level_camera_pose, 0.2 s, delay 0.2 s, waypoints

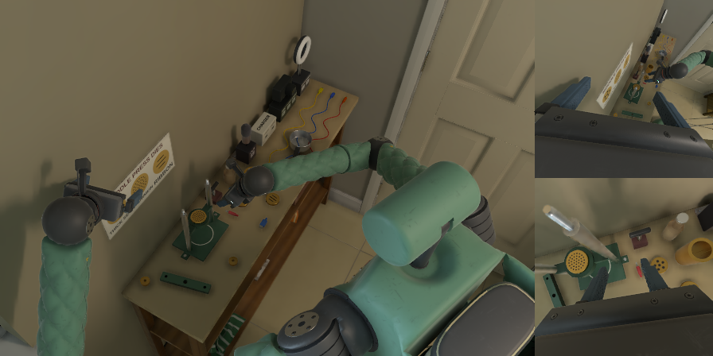R -85 1320 926, -48 82 31, 54 0 84, 58. L -311 906 652, 10 60 79, 97 11 -21, 110. Camera 1467, 3 80 60, 100 -3 0
R479830482452582531554500584058 L422726413510560579597511479110

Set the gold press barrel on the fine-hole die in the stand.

R493836500453582531555500584085
